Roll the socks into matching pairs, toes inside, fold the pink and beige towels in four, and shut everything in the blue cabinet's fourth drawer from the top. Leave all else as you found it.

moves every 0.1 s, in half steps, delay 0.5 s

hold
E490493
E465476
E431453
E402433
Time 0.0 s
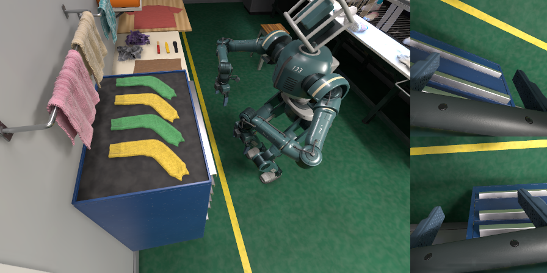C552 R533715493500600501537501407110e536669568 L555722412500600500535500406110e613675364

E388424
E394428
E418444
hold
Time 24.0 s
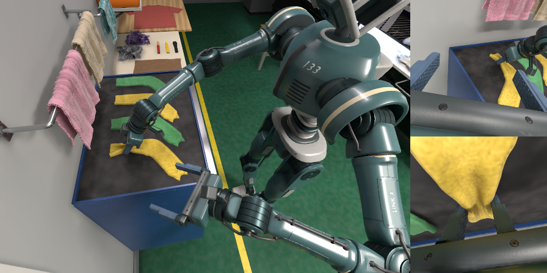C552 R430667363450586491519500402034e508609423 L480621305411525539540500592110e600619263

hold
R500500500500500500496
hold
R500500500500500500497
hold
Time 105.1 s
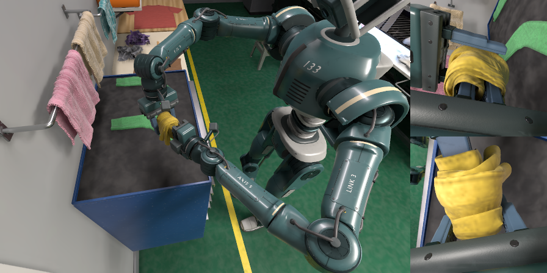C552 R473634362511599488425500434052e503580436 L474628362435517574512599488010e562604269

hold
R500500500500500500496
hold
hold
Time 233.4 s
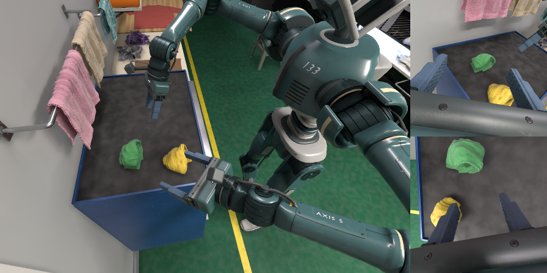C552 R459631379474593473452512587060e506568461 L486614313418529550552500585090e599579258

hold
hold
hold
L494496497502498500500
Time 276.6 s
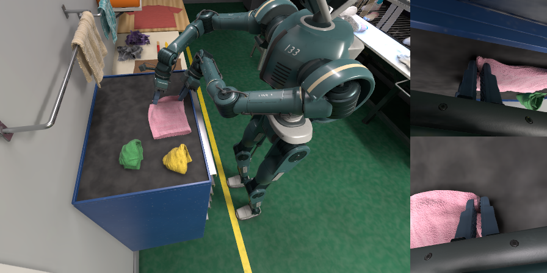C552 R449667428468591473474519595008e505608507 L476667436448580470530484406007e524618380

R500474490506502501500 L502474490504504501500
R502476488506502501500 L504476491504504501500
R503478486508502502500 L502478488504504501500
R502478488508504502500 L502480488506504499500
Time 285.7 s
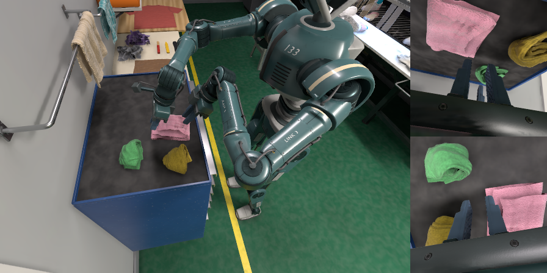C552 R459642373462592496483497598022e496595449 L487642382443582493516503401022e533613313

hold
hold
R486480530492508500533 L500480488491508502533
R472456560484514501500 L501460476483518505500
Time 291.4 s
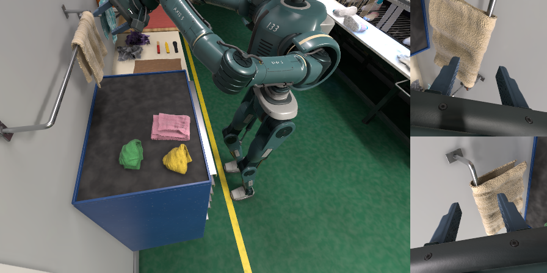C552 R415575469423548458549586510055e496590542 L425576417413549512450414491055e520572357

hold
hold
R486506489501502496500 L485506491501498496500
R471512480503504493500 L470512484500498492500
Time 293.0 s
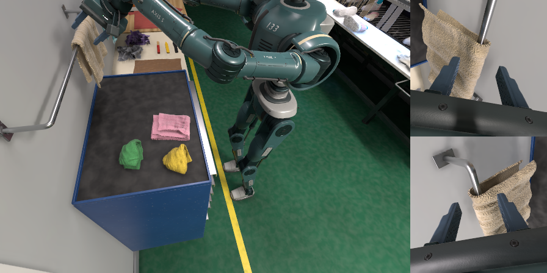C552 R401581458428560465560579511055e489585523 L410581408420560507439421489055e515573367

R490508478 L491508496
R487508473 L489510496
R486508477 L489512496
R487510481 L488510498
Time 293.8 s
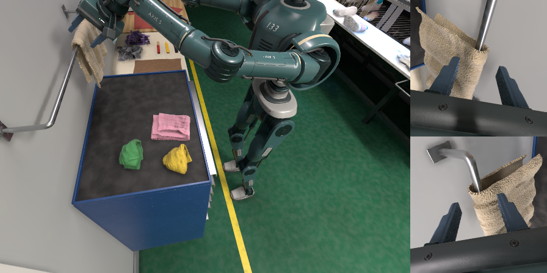C552 R398583453428560465561579511055e488584518 L408583407420560506439421489055e514573369

R489512494 L487512502
R491512496 L487512504
R491512496 L487510502
R494508499 L494506501
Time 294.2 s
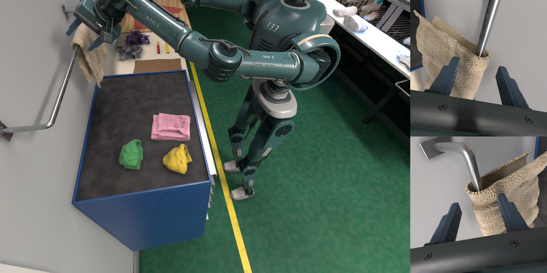C552 R395585450428560465561579511055e487584513 L405586407420560506439421489055e513575371

R498504500
L500500500
hold
hold
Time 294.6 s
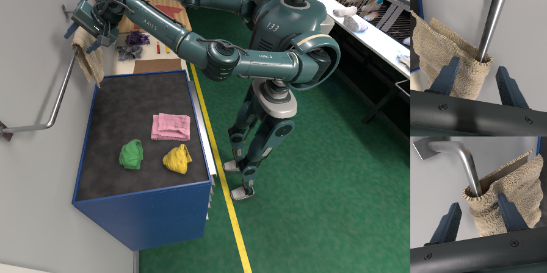C552 R393587449428560465561579511055e487584511 L402588407420560506439421489055e512576373

R500500500500502500497 L500502502500500500497
hold
L500500500500500500497
R500498500500498500497
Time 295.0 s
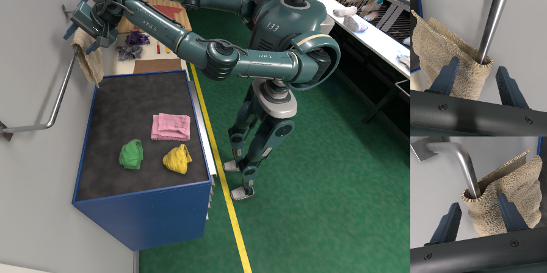C552 R392588449428560465561579511055e487585510 L402589407420560506439421489055e512576374

L500498500500500500497
R500500500500500500497
L500500500500500500497
R500500500500500500497
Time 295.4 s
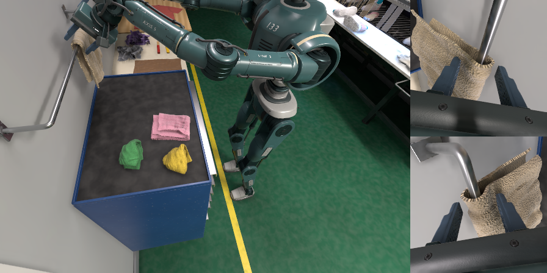C552 R392588449428560466561579511052e487585510 L402589407420560506439421489052e512576375

L500502500500500500497
R500500500500500500497
L500500500500500500497
R500500500500500500497
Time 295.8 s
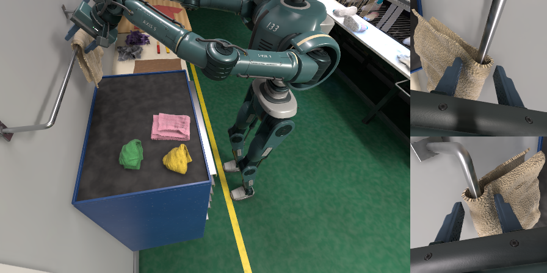C552 R392588449428560465561579511046e487585510 L402589407420560506439421489044e512576375

L500500500500500500497
hold
R500500500500500500497 L500500500500500500497
hold
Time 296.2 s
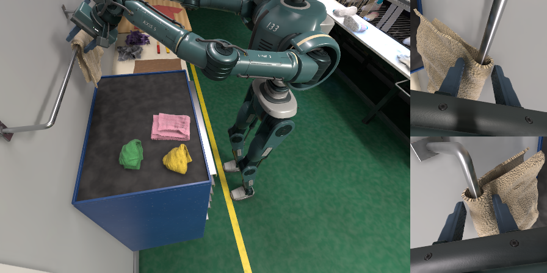C552 R392588449428560465561579511040e487585510 L402589407420560506439421489041e512576374

R500500500500500500497 L500500500500500500497
hold
R500500500500500500497 L500500500500500500497
hold
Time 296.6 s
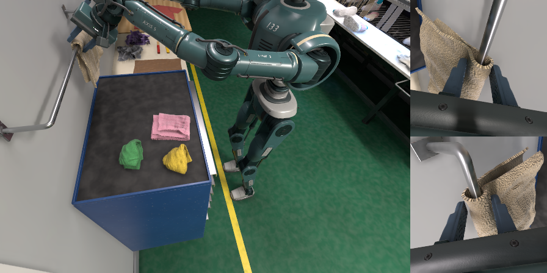C552 R392588449428560465561579511034e487585510 L402589407420560506439421489032e512576374

R500500500500500500497 L500500500500500500497
hold
R500500500500500500497 L500500500500500500497
hold
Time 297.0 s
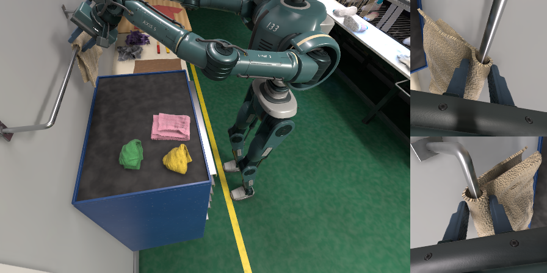C552 R392588449428560465561579511028e487585510 L402589407420560506439421489026e512576375

R498498500500500502497 L500498500500500500497
hold
R498498500500500500497
hold
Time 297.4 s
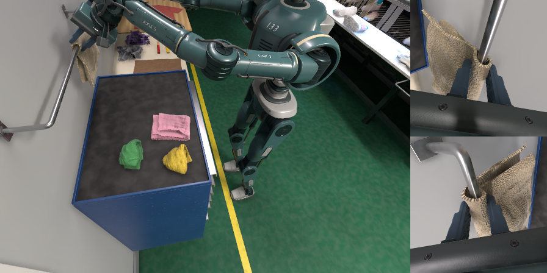C552 R393588449428561465561579511023e487585510 L402589407420560506439421489021e512576375

R498496500
R498496500500500502500
hold
hold
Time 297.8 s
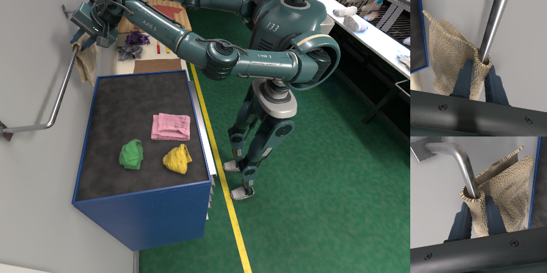C552 R393589449428560465561579511020e487585510 L402589407421560506439421489019e512576375

hold
hold
hold
hold
hold
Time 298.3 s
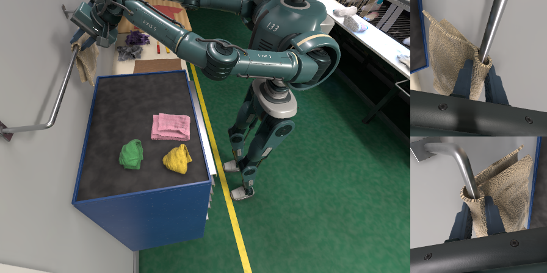C552 R393589449428561466561578512019e487585510 L402589407421561506439421489019e512576375

R498494500 L500496500
R500494500 L502494500
R502492500 L504494501
R504492501 L504494501
R504490501 L504494501
R504490501 L504492499
R504490501 L504494499
R504490501 L504494499
R504490501 L504494499
R504490501 L504494501
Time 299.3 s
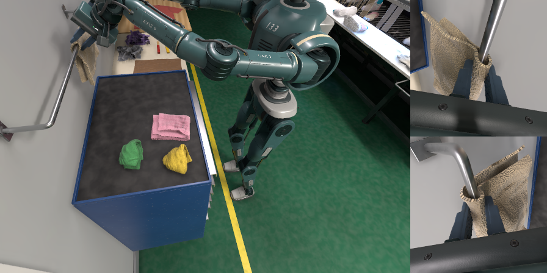C552 R393588449428561466561578511019e487585511 L402589407421561506439422489019e512576374

R504490501 L504494501
R504490499 L504494501
R506488499 L504494499500500502497
L504496499500500502496
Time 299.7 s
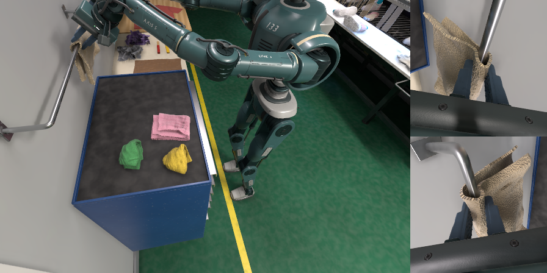C552 R394588449428561466561578512019e487585511 L403588407421561506439422489019e512576373

R504490501 L502496498
R504490501 L502498500500500500497
R504490501 L502500500
R502490500 L502502498498500500497
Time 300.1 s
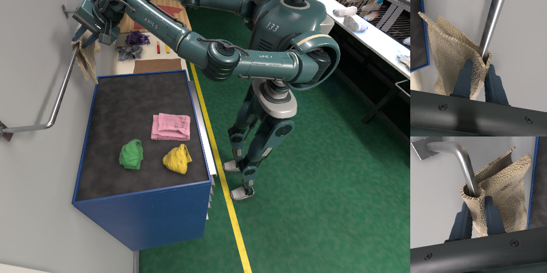C552 R395587449428561466561578512019e487585512 L404587408421561506439422489018e513575373

R500492500 L502502498
R500494500 L502500498500500500497
L502498500
R498502502500500500497 L502502500
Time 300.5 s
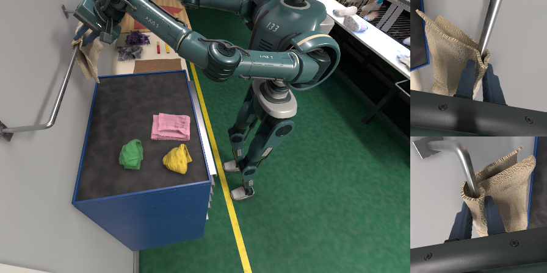C552 R396586449429561466561578512019e487584513 L405586408420560507440421489013e513575372

R500504502500500500496 L502502500
R502504502 L502500500
R502504500502500500497 L502498500
R502502500 L504498501
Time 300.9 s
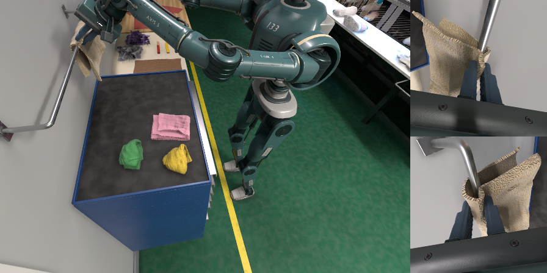C552 R397584449428560465561579511018e487584513 L406585408420560506440421489006e513575371

R502500500500500500497
hold
hold
hold
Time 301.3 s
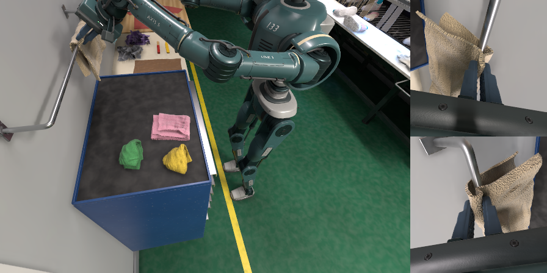C552 R397584449428560465560579511014e487584514 L406585408420560506440421489006e513575371

hold
hold
hold
hold
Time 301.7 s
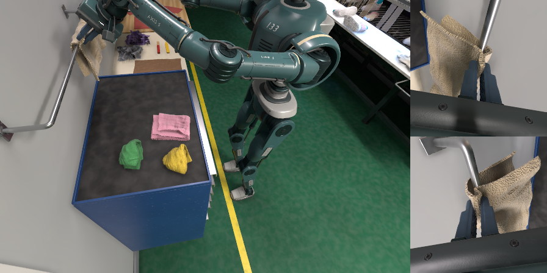C552 R397584450428560465560579511008e487584514 L407585408420560506440421489006e513575370

hold
hold
hold
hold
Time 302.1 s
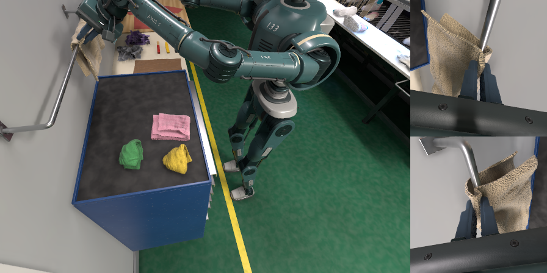C552 R397584450428560465560579511008e487584514 L407585408420560506440421489006e513575370

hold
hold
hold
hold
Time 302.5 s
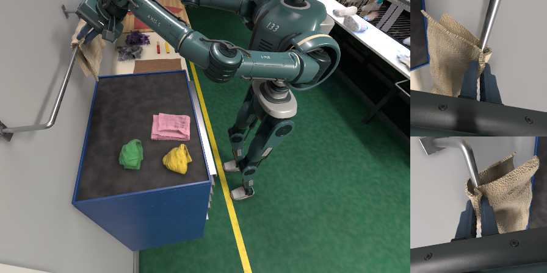C552 R398584450428560465560579511008e487584514 L407585408420560506440421489006e513575370

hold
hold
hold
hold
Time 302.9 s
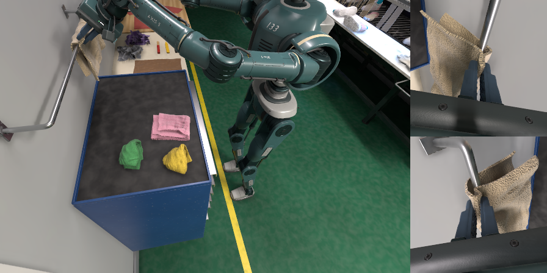C552 R398584450428560465560579512008e487584514 L407585408420560506440421489006e513575370

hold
R500500500500500500497 L500502500500500500497
hold
hold
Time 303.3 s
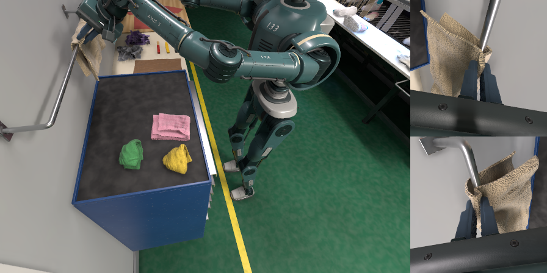C552 R398584450428560465560579512008e487584514 L407585408420560506440421489006e513575370

L500500500500500500505
hold
R500502500500500498505
L500500500500500500505
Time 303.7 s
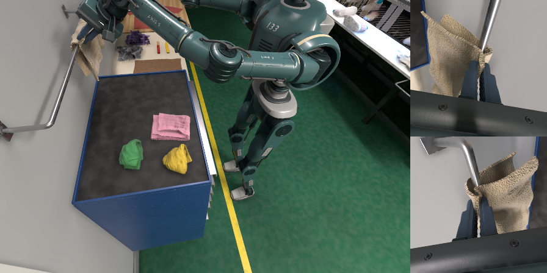C552 R397584450428560465560579511006e487584514 L407585408420560506440421489005e513575370

hold
hold
hold
R506482501499502504500 L506478501500500502500e505482497
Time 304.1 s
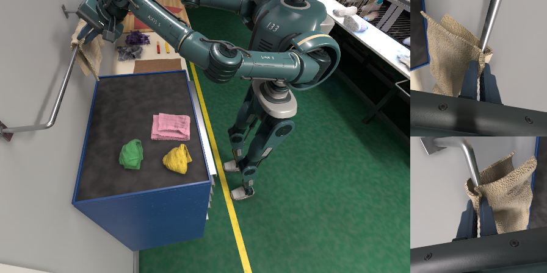C552 R397584450428560465560579512006e487584514 L407585408420560506440421489006e513575370

R514460503499502506500 L514454503499500506500
R520446504497500507500 L520442504498500510500
R520446504496500509500 L520444504498500510500
R516450503498500510500 L518446503499500508500
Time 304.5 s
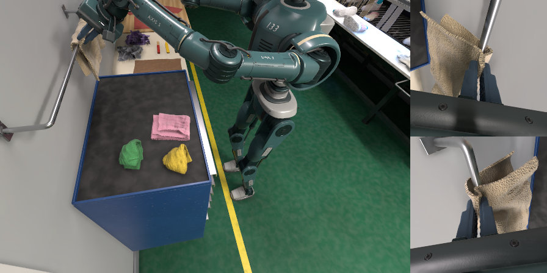C552 R398584450428560465560579512006e487584514 L407585408420560506440421489006e514575370

R516448501498500510500 L518444503499500508500
R518444501499500508500 L518444503499500508500
R518442503499500508500 L520442504498500510500
R520442504498500510500 L520446504498500510500
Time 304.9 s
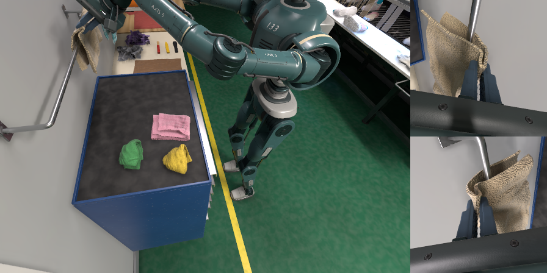C552 R401575450425556465557582510006e488582516 L410575409417556506444418490006e515571368

R520446504498500510500 L520446504499500508500
R524448504499500508500 L524450504499500508500
R528454505499500508500 L529454508499500508500e514474490
R535456509 L535456509499500506500
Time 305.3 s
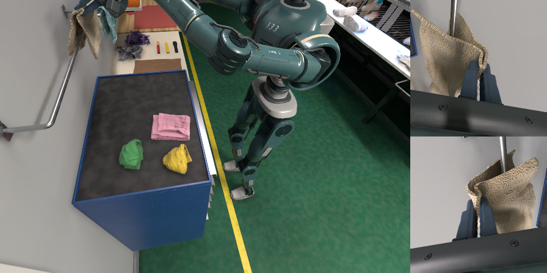C552 R404564451421551465551585509006e489578518 L414563409414551505449415491006e517566367

R542460512499500504500 L542458512499500506500
R544470514499500504500 L544472514
R542484514499500504500 L542486516499500504500
R540510516 L540510516
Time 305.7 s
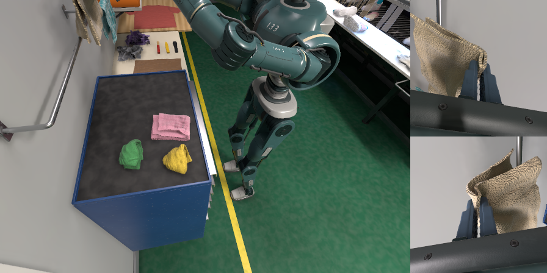C552 R409552452418545464546589508006e489574519 L418552410411545505454411492006e519562366

R538532515 L538530515500500498500
R534546515500500498500 L532548514
R528556513 L526556513
R518558512501500496500e509528536 L516560511500500498500
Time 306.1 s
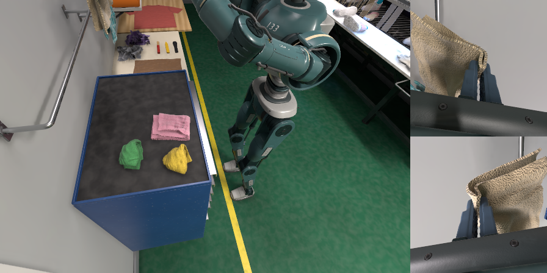C552 R418545454417542464542590507006e491571523 L428544413410542504457410492006e522557363

R509554508 L508554510501500496500
R503554507501498496500 L502554509501498496500e497516493
R501556506501498494500 L500556508499498496500e497514495
R500558508501500494500 L500558508499500494500
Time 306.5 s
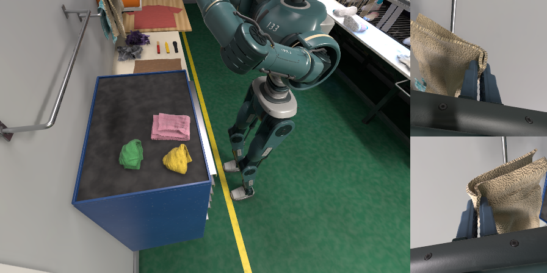C552 R426550457417542464542590507006e492576531 L435550416410542504457410492006e524559358

R501560506501500496500 L499558508501500494500
R499560506501500496500 L499560508501500496500
R499558506501500494500 L499558506501500496500
R501558506501500494500 L501558506501500494500
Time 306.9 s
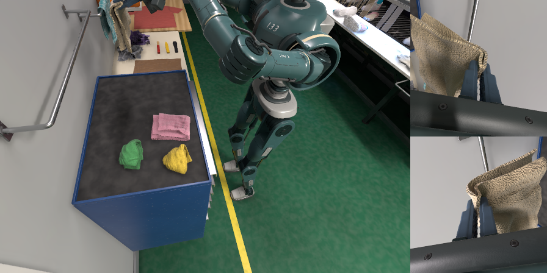C552 R428564460418545464545589508006e494582538 L437564419411545504455411491006e523564356

R501558506501500496500 L501558504501500494500
R499556506501500496500 L499556504501500496500
R499556504501500494500 L500556502501500494500
R502554502503502494500 L500552500501500494500e498516498
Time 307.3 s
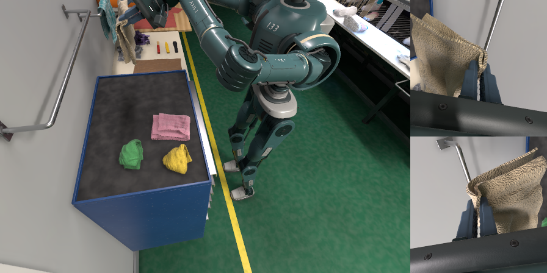C552 R428577461420548464548587509006e495589541 L437577420412548504452413491006e522569355

R499550504503504494500e506512509 L500550500499498494500
R497548506503504494500 L498548500499496494500
R497548506503504493500 L496548499499496494500
R495550503503504493500 L493550497498496491500
